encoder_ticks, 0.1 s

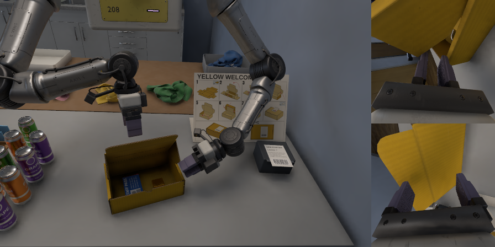R joints 45 22 -79 124 36 -102 -14, 354 -16 253, 25 6 -97, -94 -22 -26, 81. L joints 17 44 -57 91 120 -32 -3, 403 143 112, 20 -88 -43, -9 42 -91, 22. Torso joints 546. Base. Camera 907 42 664, -80 14 -59, 14 99 6
2563,2299,1147,3456,2452,891,1886,81,2241,2547,1397,3083,3409,1681,2009,22,546,0,0,2048

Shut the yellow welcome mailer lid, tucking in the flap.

2562,2189,1126,3375,2432,874,1910,81,2240,2522,1398,3054,3407,1674,1997,22,546,0,0,2048
